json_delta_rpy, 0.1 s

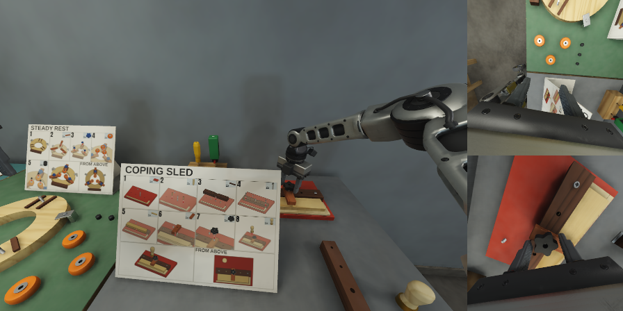R 525 -381 78, 0 0 -100, -94 -35 0, 53. L 449 320 324, 0 0 -100, 87 -50 0, 58. Base. Head -17 29. Camera 127 -27 484, 84 -26 -48, -30 -96 0

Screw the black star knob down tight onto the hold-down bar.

{"right": {"rotation": {"roll": 0.0, "pitch": 0.0, "yaw": -4.0}, "grip": 0.12}}
